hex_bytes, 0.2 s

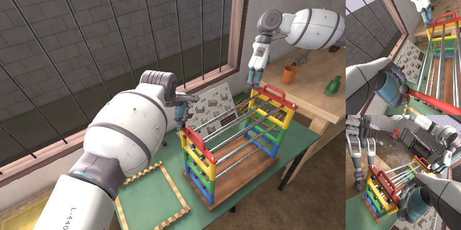R 327 501 723, 4 100 7, -59 9 -80, 34, tips 21 30 153, 34 85 154, 9 85 154. L -33 499 504, -2 100 -9, -22 -9 -97, 34, tips 22 -31 153, 34 -85 155, 9 -85 154. Base. Camera 918, -9 67 74, 99 13 0

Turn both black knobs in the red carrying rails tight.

7FC7FB7F97FC7BD5AEC5C80283D8008017E08018017CC8007FA8077FF80883B5ACC4B8027B780080082D800800824801800800800
